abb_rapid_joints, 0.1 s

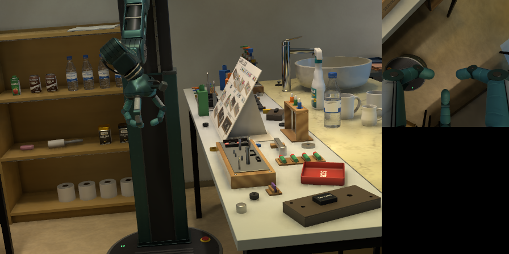R joints 7 34 70 39 -113 70, 569 6 985, 17 0 -99, 38 -92 6, 47, tips 0 -32 136, 27 16 137, -27 16 137. Torso joints 811. Base. Camera 2042 124 1373, -97 2 -26, 4 100 -7
MoveAbsJ [7.1,34.4,70.3,38.6,-112.9,69.7], vmax, fine, tool0;
g_MoveTo 46.7;
Set_thumb [0.0,-32.2,136.5];
Set_index [27.2,15.7,136.6];
Set_middle [-27.2,15.7,136.7];
Set_torso [811.4];
Set_base [0.0,0.0,0.0];

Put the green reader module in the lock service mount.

MoveAbsJ [7.2,35.0,68.9,38.4,-112.5,69.2], vmax, fine, tool0;
g_MoveTo 47.0;
Set_thumb [0.0,-32.5,136.9];
Set_index [27.2,16.3,136.8];
Set_middle [-27.2,16.3,136.8];
Set_base [-28.2,-0.3,1.3];
